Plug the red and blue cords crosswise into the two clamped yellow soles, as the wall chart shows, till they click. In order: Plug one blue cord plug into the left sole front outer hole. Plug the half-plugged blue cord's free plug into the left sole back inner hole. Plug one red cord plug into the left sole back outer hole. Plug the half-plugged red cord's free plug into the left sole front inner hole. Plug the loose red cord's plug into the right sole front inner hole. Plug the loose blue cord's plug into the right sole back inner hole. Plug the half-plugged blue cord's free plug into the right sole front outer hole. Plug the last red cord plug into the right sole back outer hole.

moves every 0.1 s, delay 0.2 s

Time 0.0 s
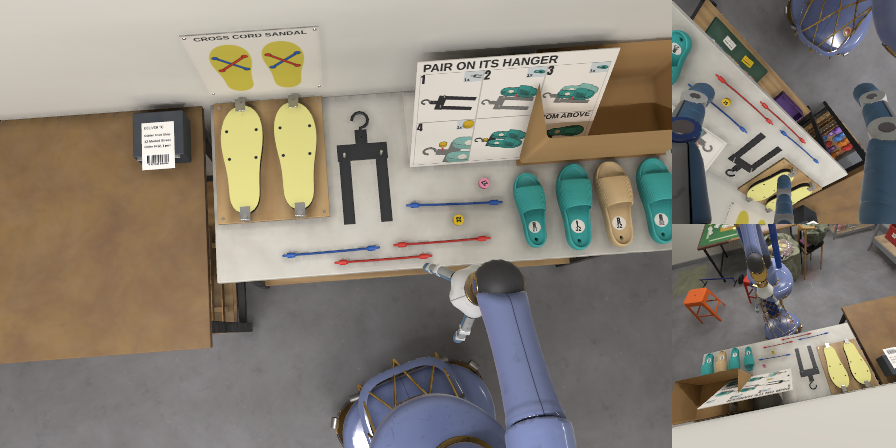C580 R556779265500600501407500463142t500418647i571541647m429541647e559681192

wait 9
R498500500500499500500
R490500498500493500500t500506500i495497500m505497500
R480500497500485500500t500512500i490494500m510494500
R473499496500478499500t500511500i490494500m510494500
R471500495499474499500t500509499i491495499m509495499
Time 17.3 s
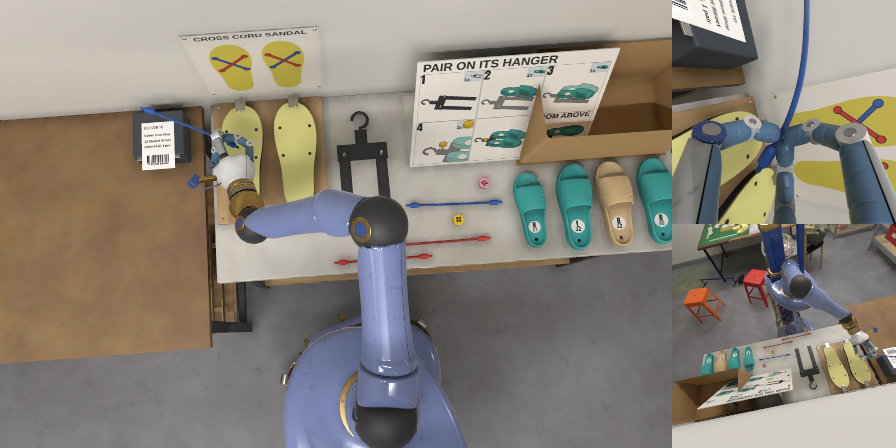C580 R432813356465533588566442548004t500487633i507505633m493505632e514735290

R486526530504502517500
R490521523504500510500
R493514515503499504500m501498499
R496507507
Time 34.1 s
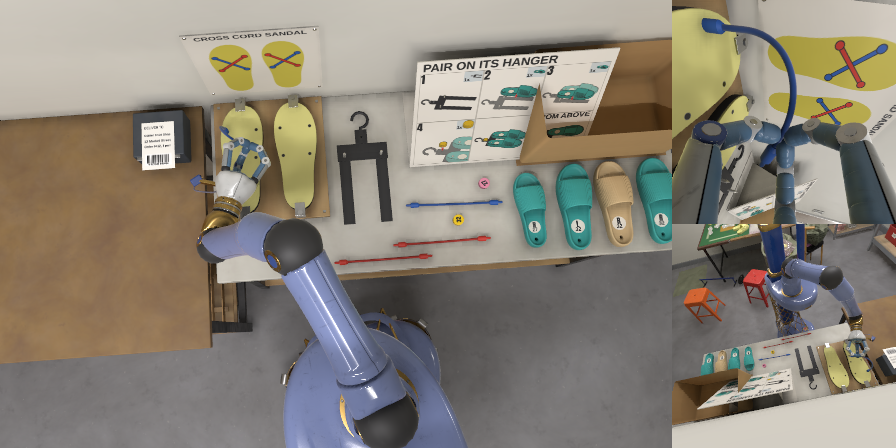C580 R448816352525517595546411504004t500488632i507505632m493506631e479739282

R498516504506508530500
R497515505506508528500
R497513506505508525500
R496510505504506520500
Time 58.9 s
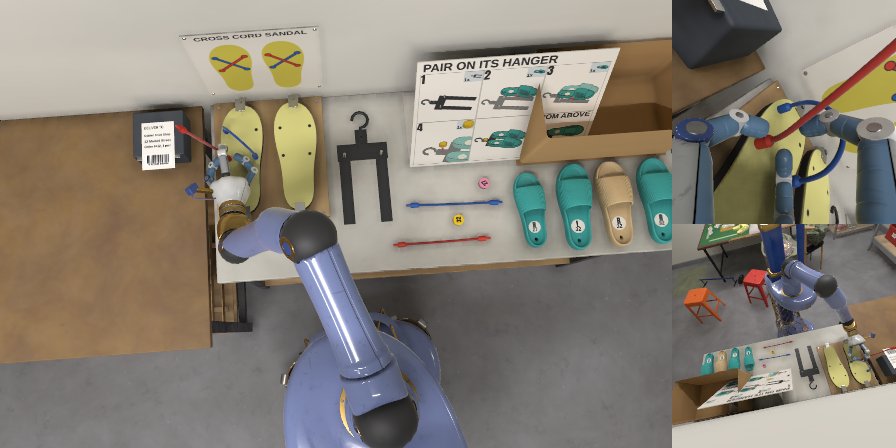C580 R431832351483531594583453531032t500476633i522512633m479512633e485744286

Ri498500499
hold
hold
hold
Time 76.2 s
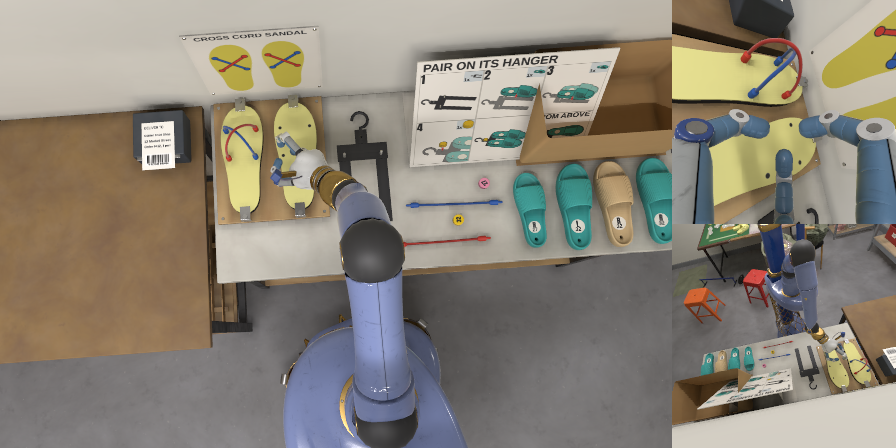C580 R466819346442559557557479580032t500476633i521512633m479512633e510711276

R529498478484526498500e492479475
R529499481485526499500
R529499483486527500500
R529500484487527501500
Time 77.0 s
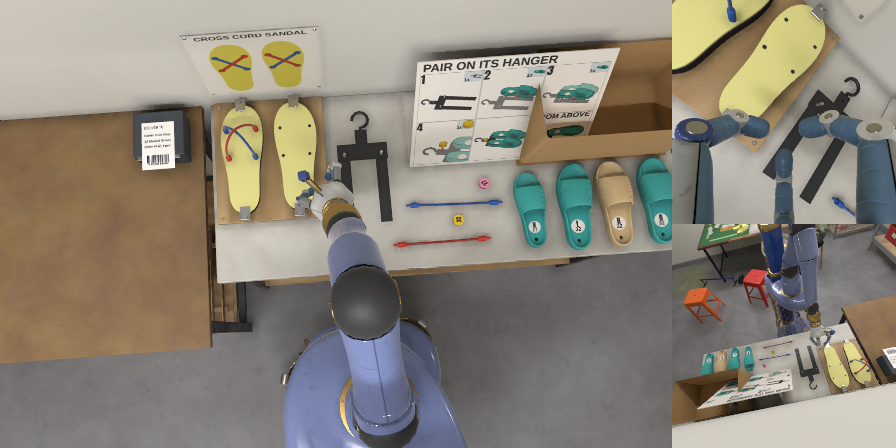C580 R490819327484583553597504523032t500476633i521512633m479512633e506695257

R526499487490528503500
R525500488490529504500
R526500488491529505500
R526500488491528505500
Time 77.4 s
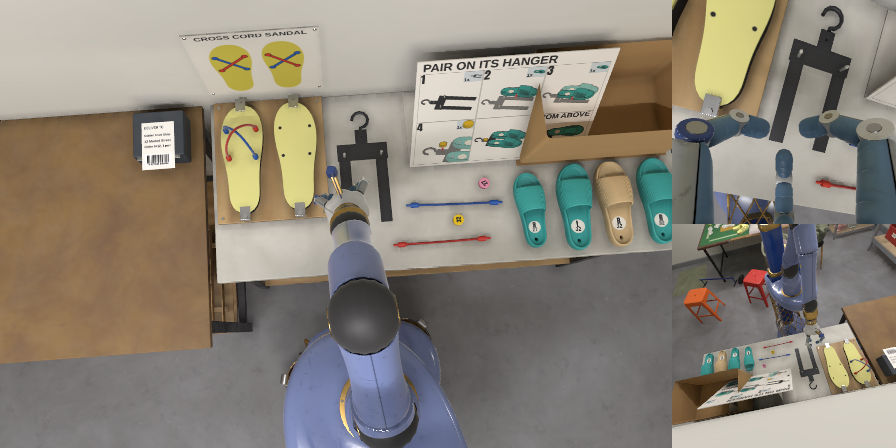C580 R502819320498590543598510482032t500476633i521512633m479512633e505692253

R526500487491528505500
R526501488491528505500
R526503487491528505500
R527504486491528505500e509502506
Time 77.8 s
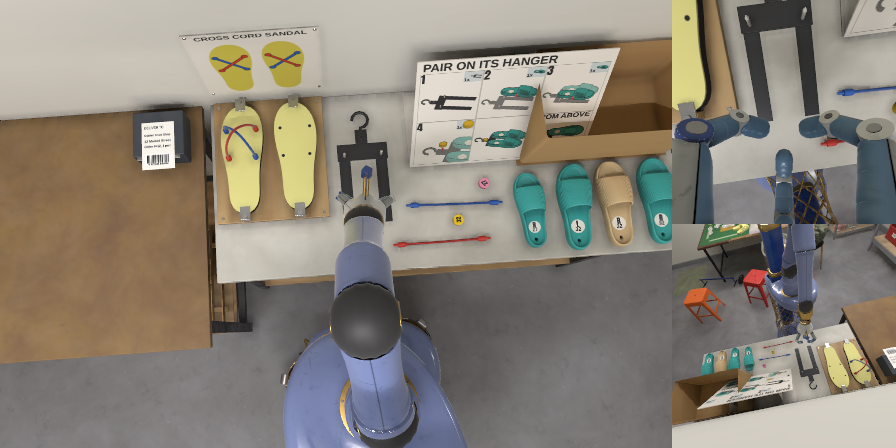C580 R513819314506595530581513443032t500476633i521512633m479512633e506691251

R527505486491528505500
R528506486492528506500
R528507485492528506500
R529507485492527506500
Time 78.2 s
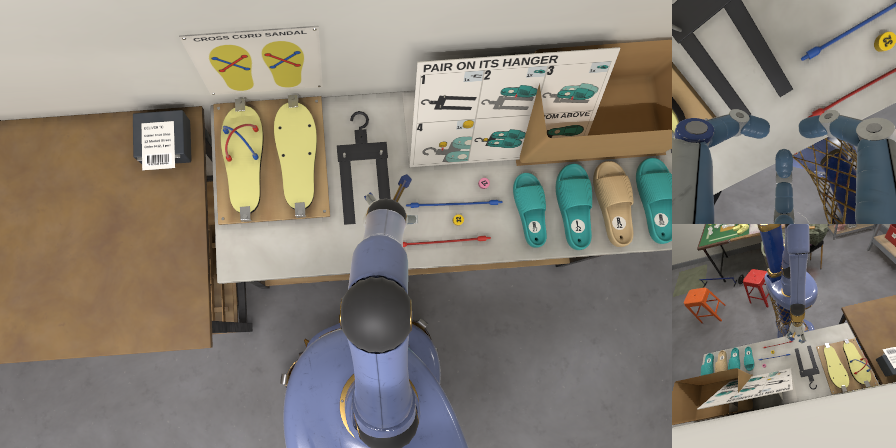C580 R524821308507599515551510414032t500476633i521512633m479512633e510692253

R528507485492525505500
R525507486494521504500
R518505490496514503500
R509502495498506501500
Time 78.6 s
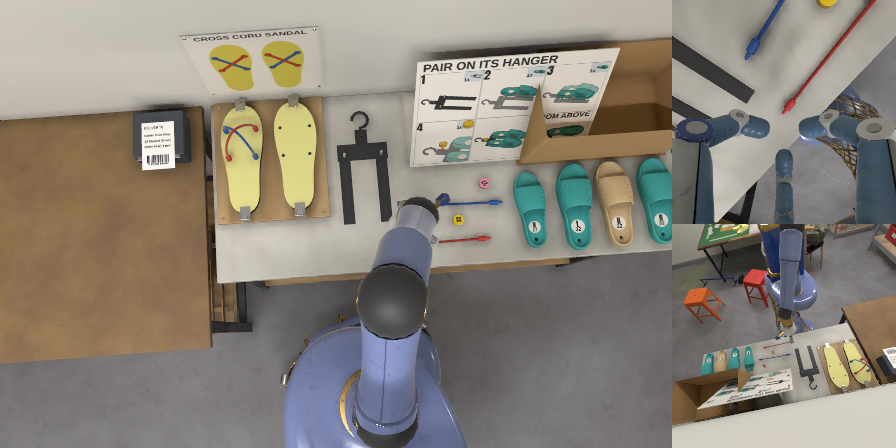C580 R536824301501600502514502401032t500476633i521512633m479512633e515694258

hold
hold
hold
R502513500
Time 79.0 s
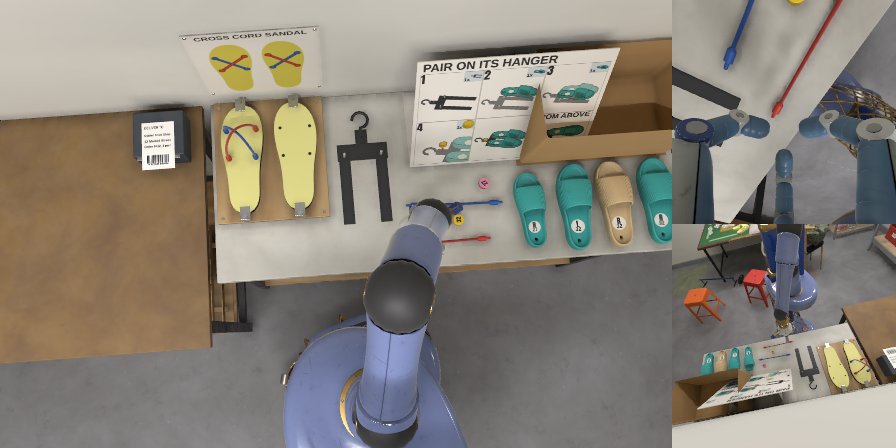C580 R539825299500600500506500400032t500476633i521512633m479512633e518695259

R503527499500499500500
R504539498500498500500
R504542497
R503536497
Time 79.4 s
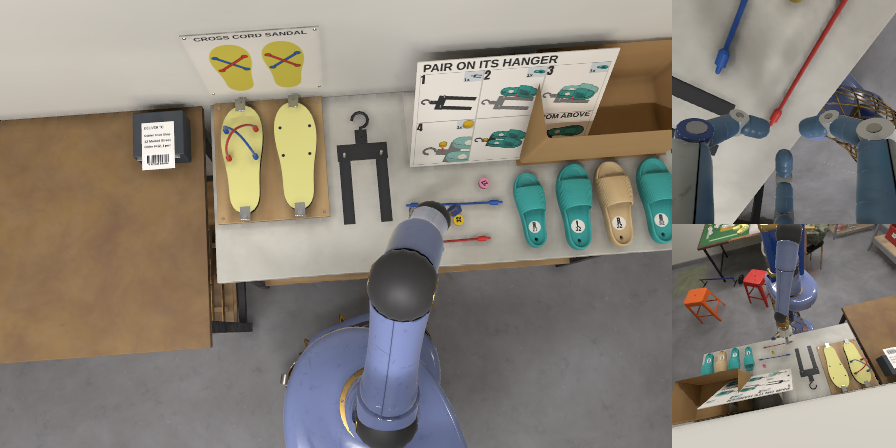C580 R540833299500600500507500400032t500476633i521512633m479512633e519698263

R501527498
R500517499
R500510500
hold
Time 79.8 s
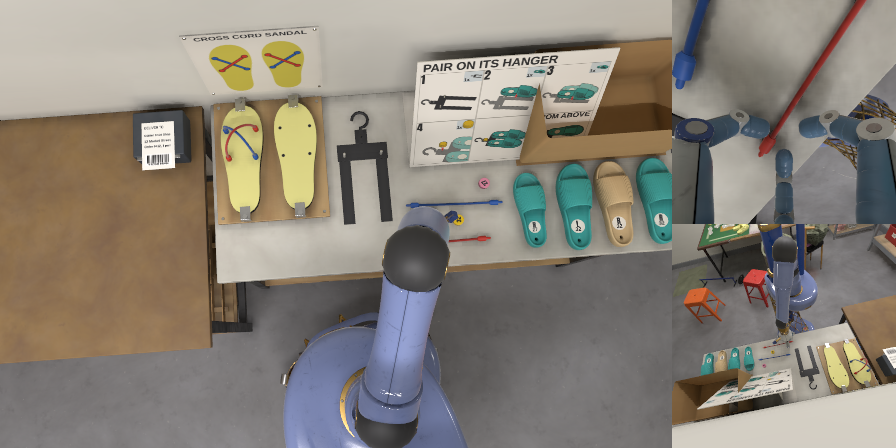C580 R541847298500600500507500400032t500476633i521512633m479512633e525707273

R500501500500499500500
hold
hold
R500501500t500502500i497498500m502498500
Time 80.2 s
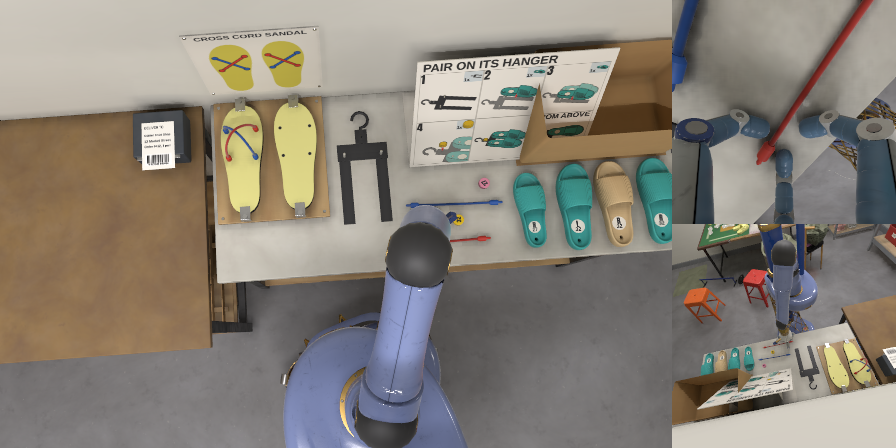C580 R541849298500600500508500400032t500476633i521512633m479512633e526709275

R500503500t500504500i495497500m504497500
Rt500504500
Rt500504500i496498500m504498500
Ri496498500m504498500
Rt500503500i496498500m504498500
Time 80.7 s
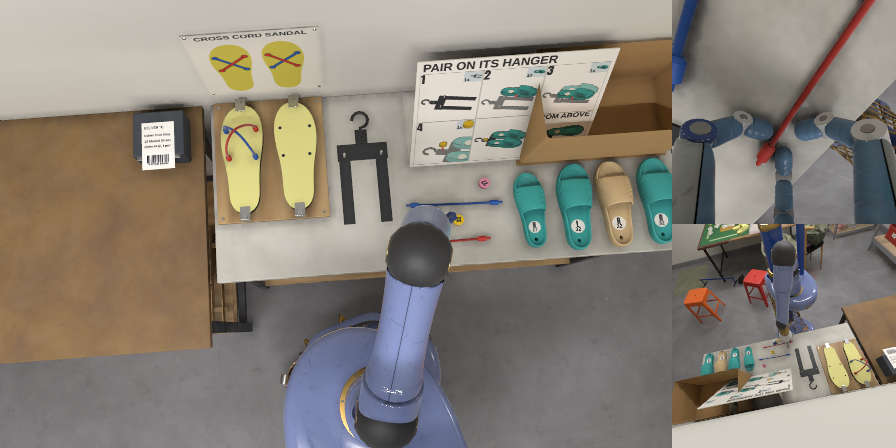C580 R541849298500600500508500400024t500480632i517510632m483510632e526710275

Rt500503501i496498501m504498501
Rt500503501i497498501m504498501
Rt500503501i497498501m504498501
Rt500504500i497498500m504498500
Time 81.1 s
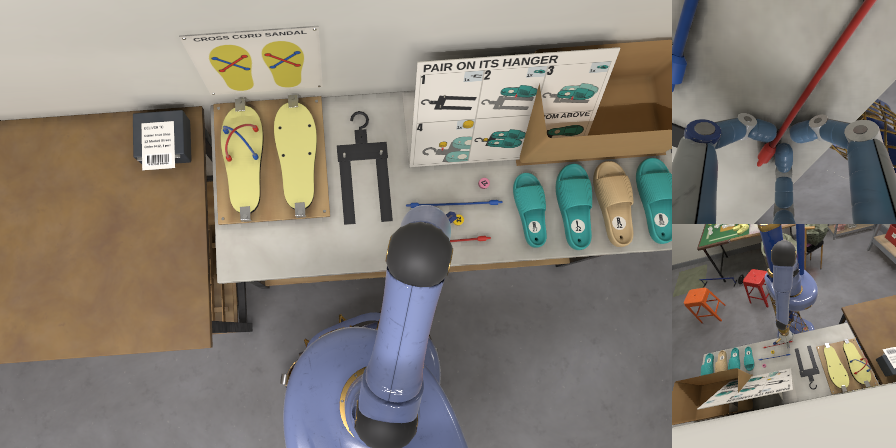C580 R541849298500600500508500400015t500484632i512507632m487507632e526710275

Rt500504500
R500501500t500504500
R500496500t500501499i497498498m503498498
R500488500t500503497i494496496m506496496
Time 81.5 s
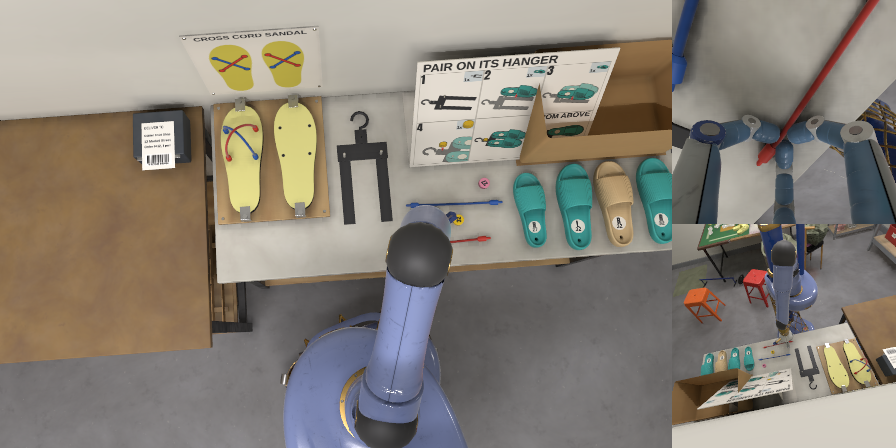C580 R541849298500600500508500400008t500487633i510506633m490506633e526709275

R499476500t500504497i492495495m507495495
R500468500t500503499i495497498m504497498e490478479
R500467500i497498498
R500472499i497497498
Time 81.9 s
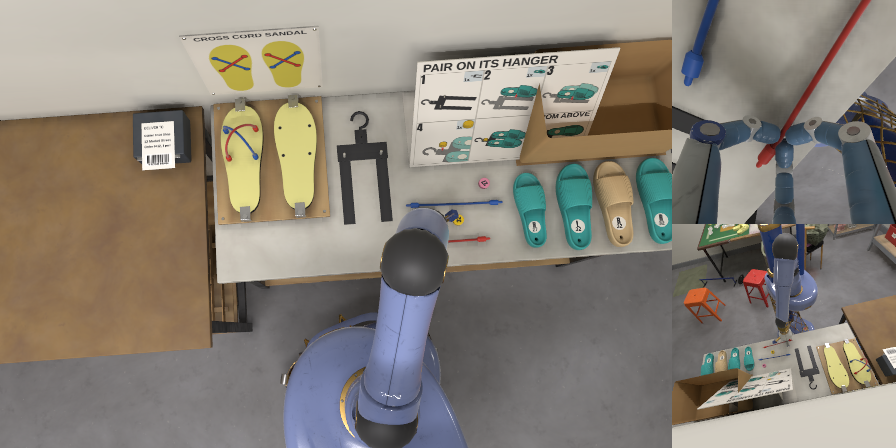C580 R541842298500600500508500400005t500487632i508505632m492505632e524706272

R500483500t500504498i496497497m505497497
Rt500505497i495496496m505496496
Ri496497497m505497497
R499500500t500503498i498498498m503498498
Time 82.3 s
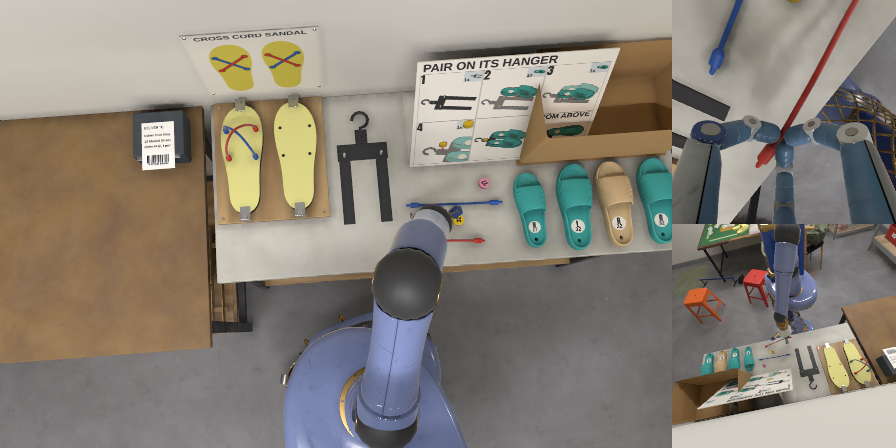C580 R541832298500600500508500400004t500487633i507505632m492505632e521698264

hold
hold
hold
hold
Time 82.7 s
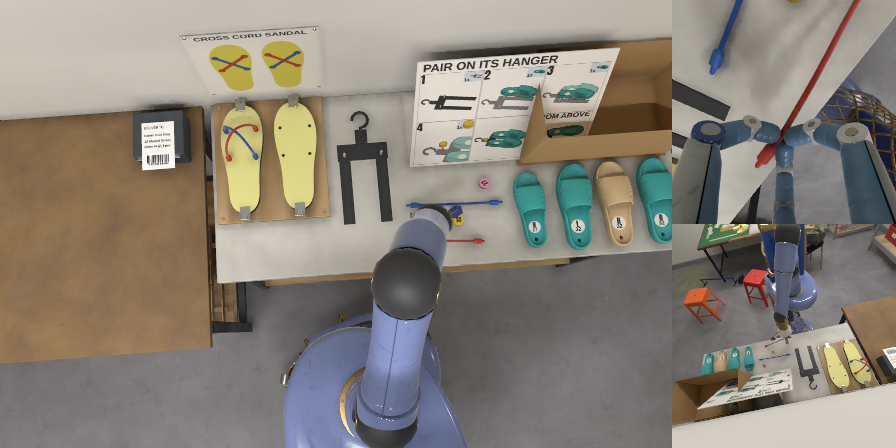C580 R541832298500600500508500400005t500487633i507505632m492505632e520698264

R498486502505494500500
R495472504510487500500
R491465505512480499500i498497498
R488467507512475497500t500504498i497497498m504497498
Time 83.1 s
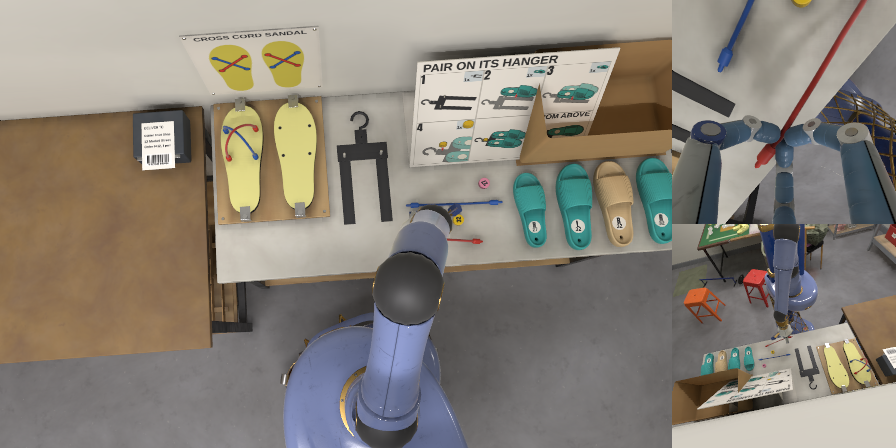C580 R540829299500600504514504401005t500487633i507506632m492505632e521697262

R484475512511473496500i496496497m505497497
R481484514509472495500t500505497m505496496
R479492516507472494500t500506497i495496496m506496496
R478496517507472494500t500506496i494495495m507496495
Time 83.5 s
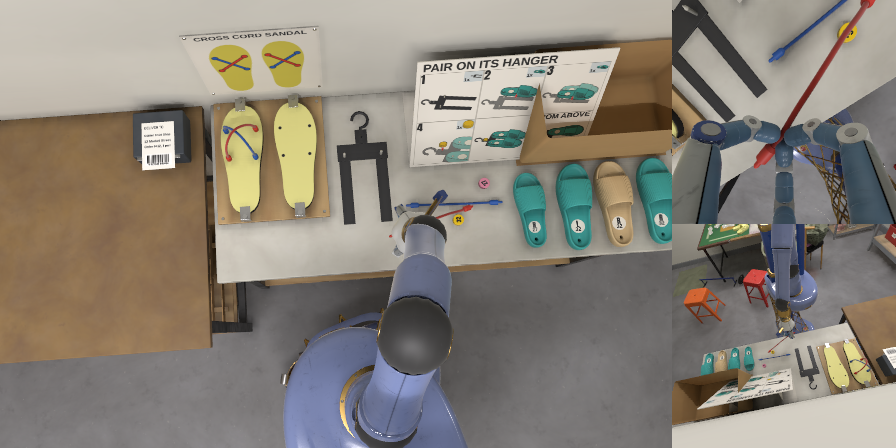C580 R535816303500598521548518414004t500487633i507505632m492505632e521688247

R479498517507471494500
R479500516506471493500i495495496
R479500516507472493500t500505497m506496496
R478500516507472494500i496496496m505497496
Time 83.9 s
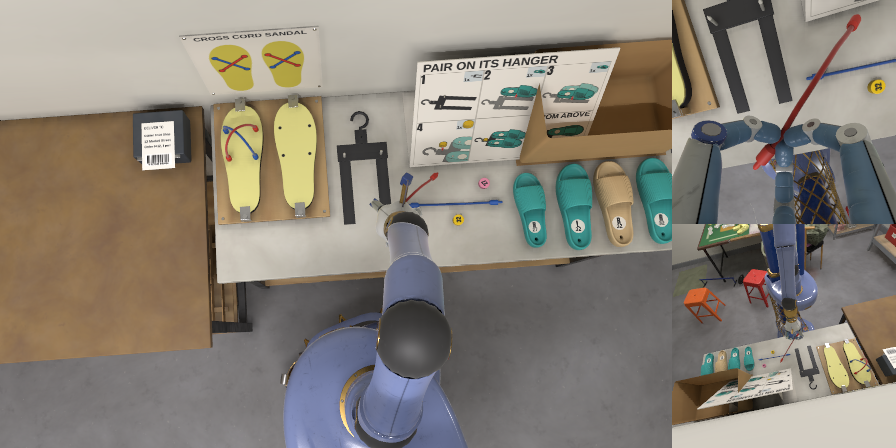C580 R526815310499595530580519443003t500488633i506505632m493504632e521687246

R479500516508472494500
R479500516508472494500i496496497m505497497
R479500516509472494500
R479500516510472494500
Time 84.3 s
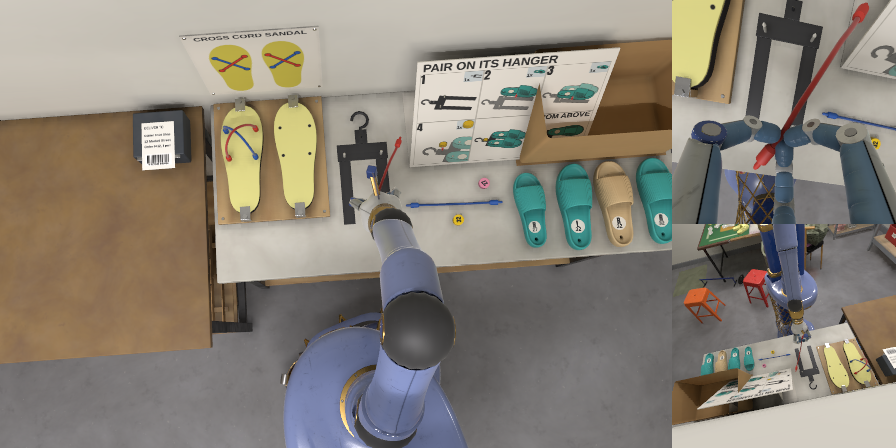C580 R515815318494592539598512487003t500488633i506505632m493504632e523689249

R478500517511472494500i497496497
R477501517511473494500t500504497m504497497
R477501518512473495500t500504498i497497498
R476501518513473496500i498497498e516512516
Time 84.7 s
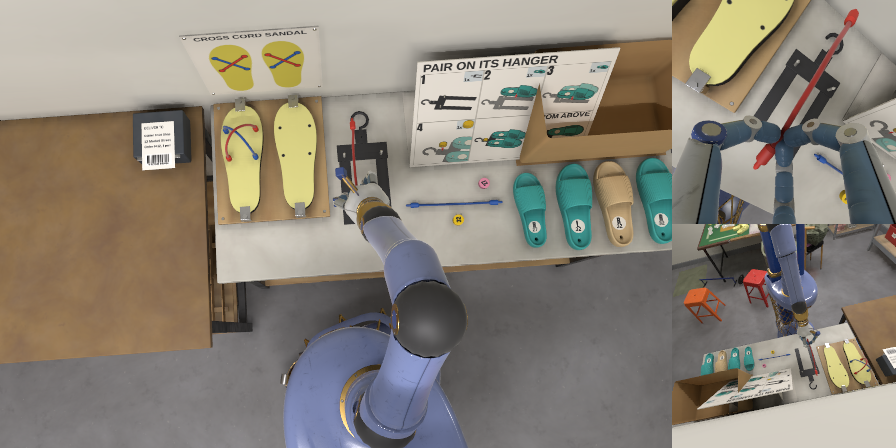C580 R507815324486587547597503523003t500487633i506505632m493504632e526691252

R476502519514474498500m503498498e517514518
R474502520516475499500e519518520
R472503522518476501500e521523523
R470503523520478504500
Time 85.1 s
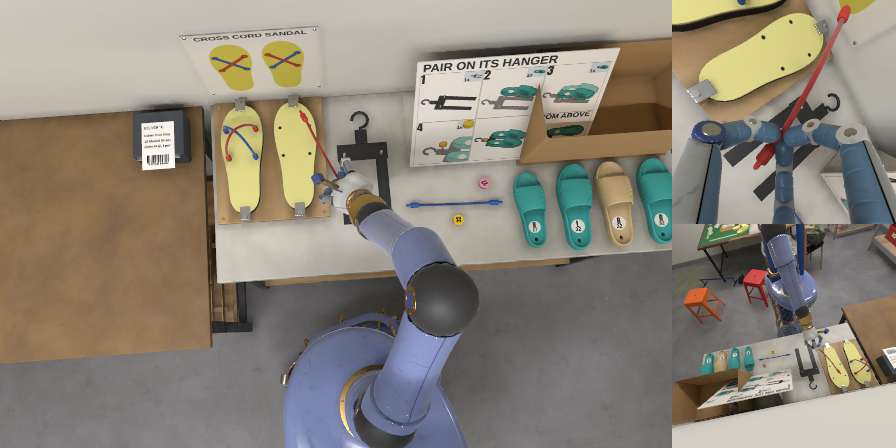C580 R497815333472579555581489557004t500487633i506505632m493505632e532696258

R467503525521481508500t500503498i499498499
R466504528523485512500
R463505530523492517500m502498499
R462508532522499520500
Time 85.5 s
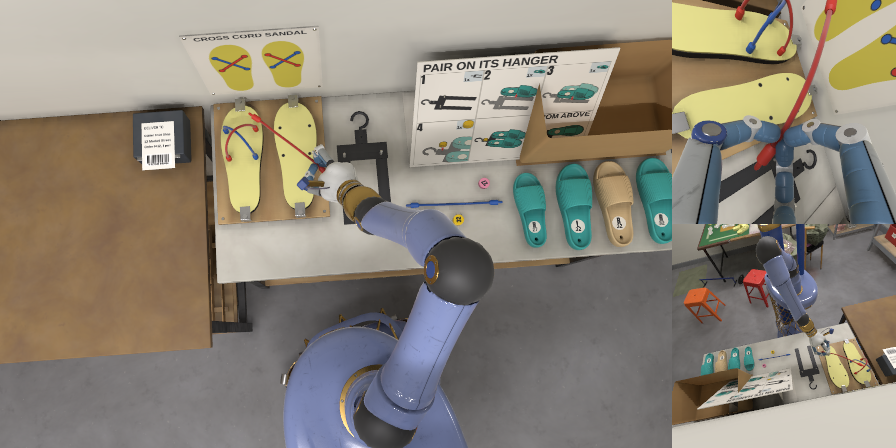C580 R483816343450559563563474574004t500487633i506505632m493505632e540707269

R462512535520505519500
R464517538518509516500
R469520537513510509500
R476521533509509502500
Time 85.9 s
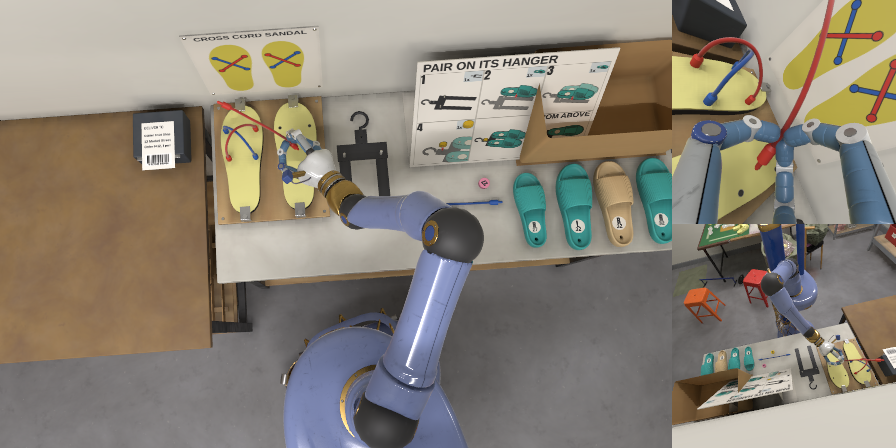C580 R467818358440524576569469565004t500487633i506505632m493505632e543731284

R483516525505506498500i500498499
R489511517502503497500
R495506509
R498503503500501500500
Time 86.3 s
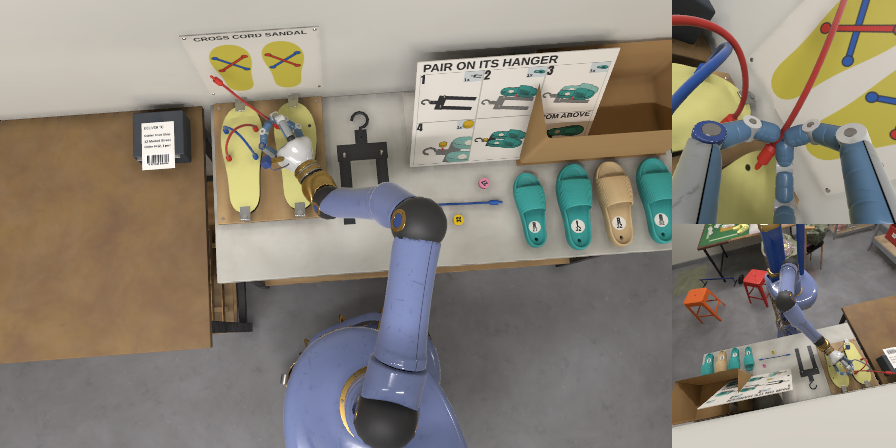C580 R458825371447513584576464554004t500487633i506505632m493505633e532750293

Ri499498499
hold
hold
hold
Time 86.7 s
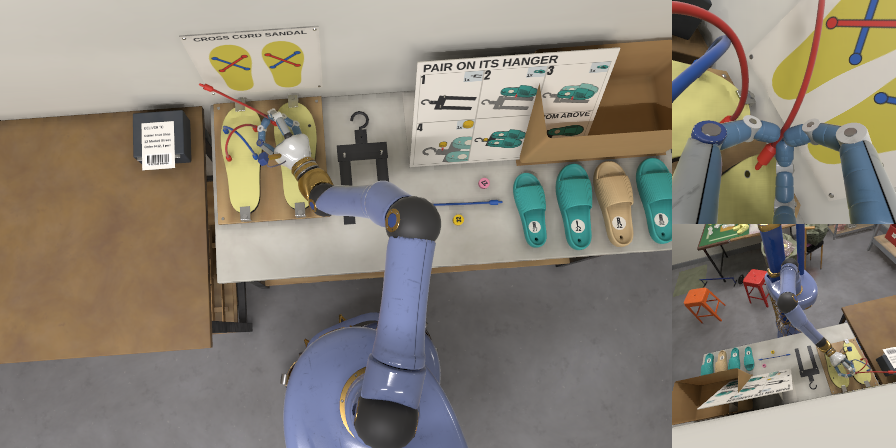C580 R457826372448513584576463553004t500487633i506505632m493505633e530751294

hold
hold
hold
hold
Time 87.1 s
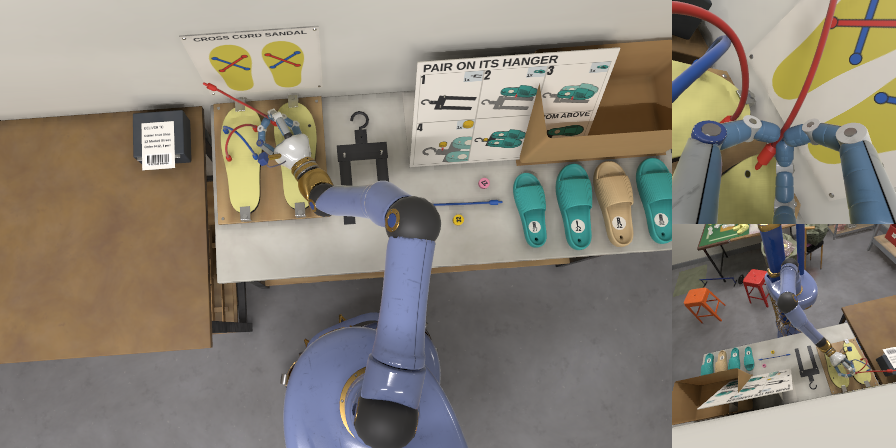C580 R457826372448513584576463553004t500487633i506505632m493505633e530751294

hold
hold
hold
hold
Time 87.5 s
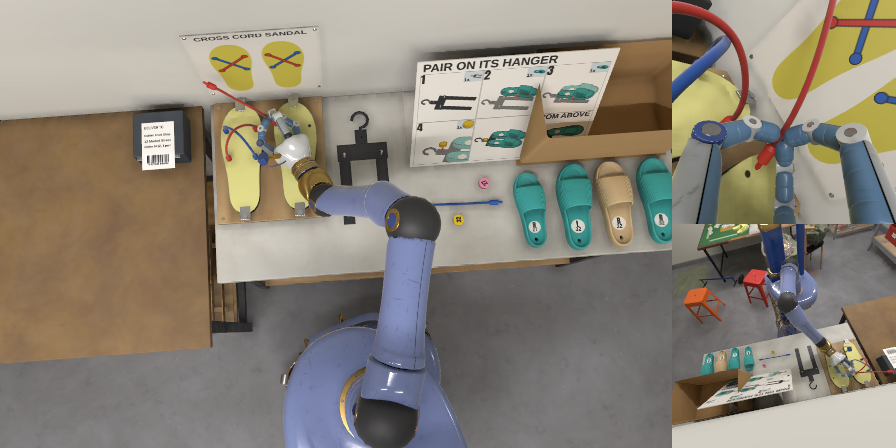C580 R457826372448513584576463553004t500487633i506505632m493505633e530751294

hold
R500500500
R500504499
R500509498
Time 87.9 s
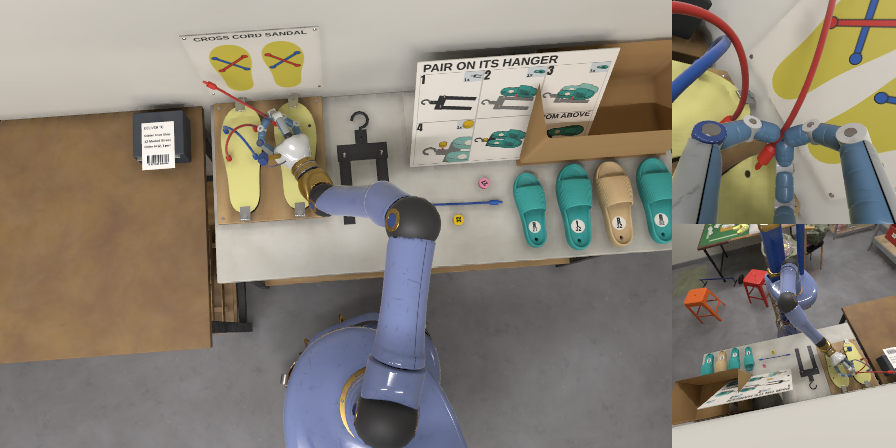C580 R457826372448513584576463553004t500487633i506505632m493505633e530751294

R501509499
R501506501
R502504502
R501504502
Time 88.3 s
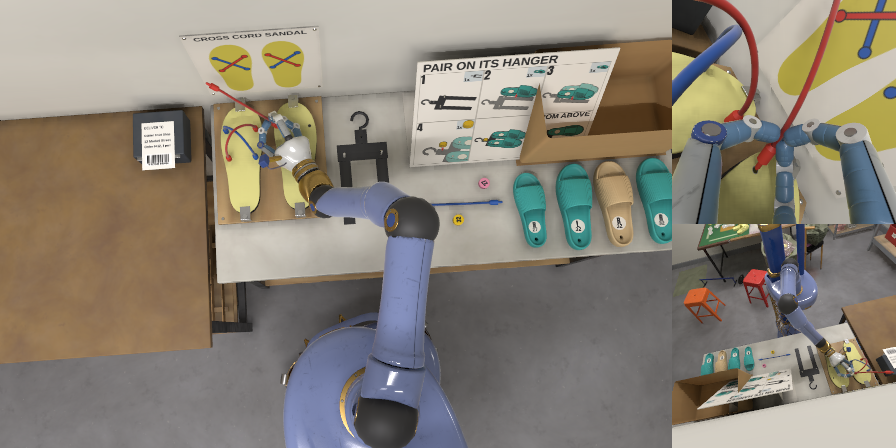C580 R457829372448513584576463553004t500487633i506505632m493505633e530754294

R501504502
R501504501
hold
hold
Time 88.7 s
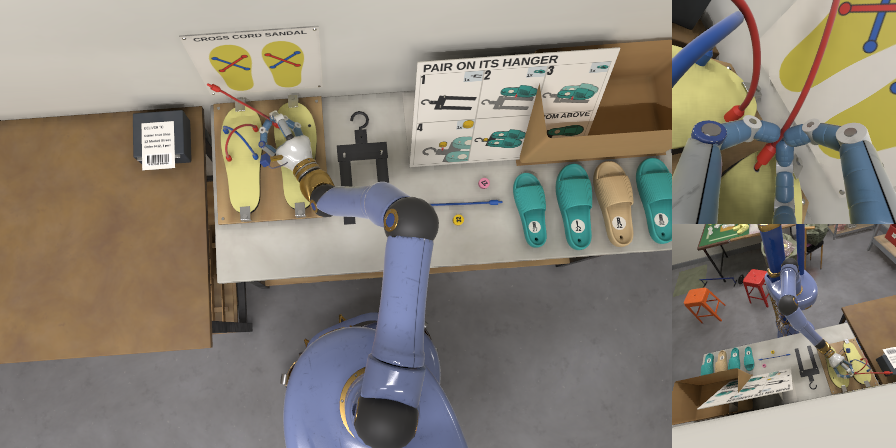C580 R458831373448513584576463553004t500487633i506505632m493505632e529755294

hold
hold
hold
Rm501498499
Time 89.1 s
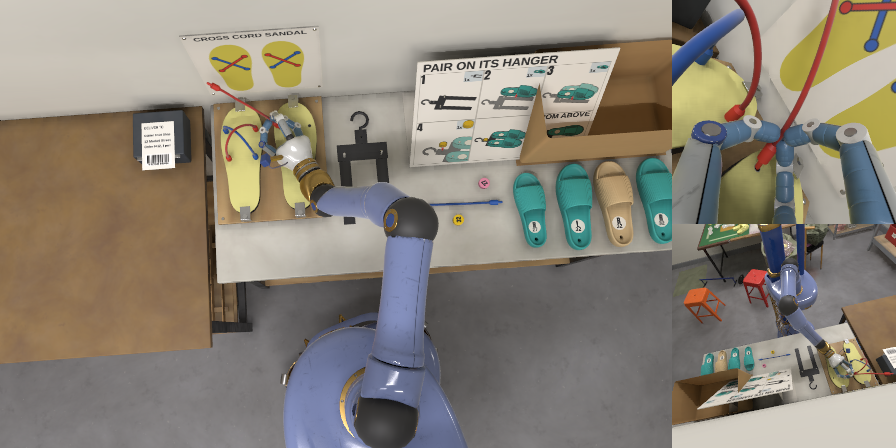C580 R458831373448513584576463553004t500487633i506505632m493505633e529756294

hold
hold
hold
hold
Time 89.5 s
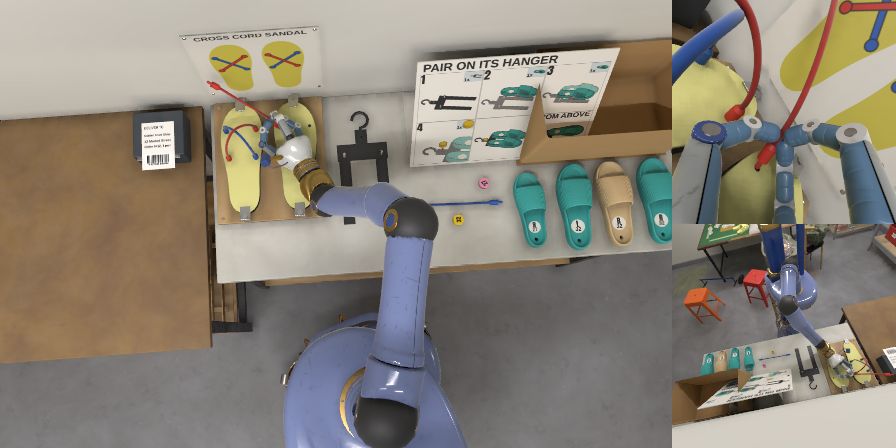C580 R458831373448513584576463553004t500487633i506505632m493505633e529756294

hold
R503501498500500497500
R505500497499499495500
R507500496498499494500
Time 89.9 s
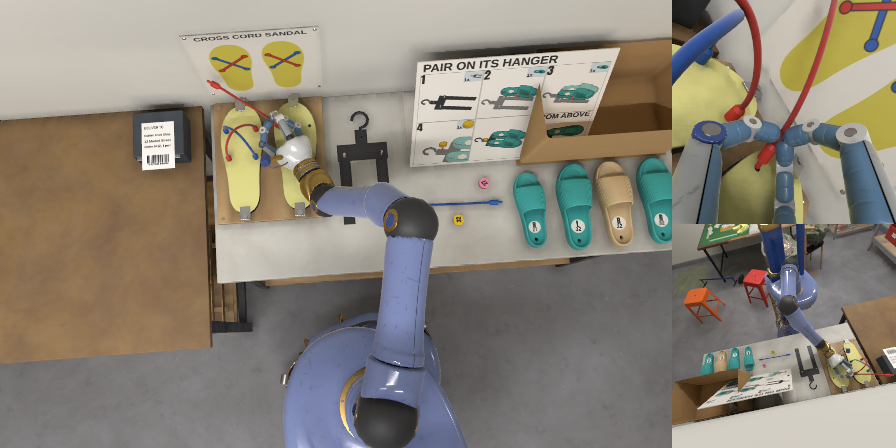C580 R458831373448513584576463553004t500487633i506505632m493505633e529756294

R507501495498499494500
R506501495499499494500i500498499
R506501496499500495500t500503498
R504503498499500497500
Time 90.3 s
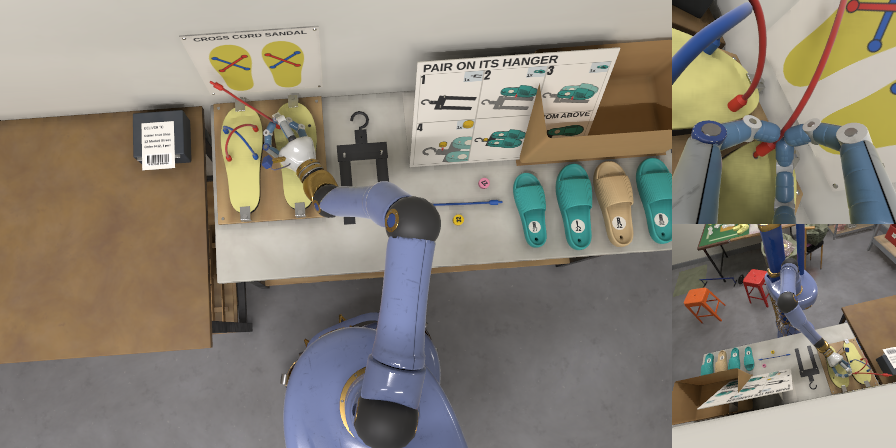C580 R460831371448520583572457555004t500487633i507506632m493505633e530750294

R502505499499500498500i498497499m502499499
R501507500498499497500
R500507500497499495500i497497498
R500507500496499493500
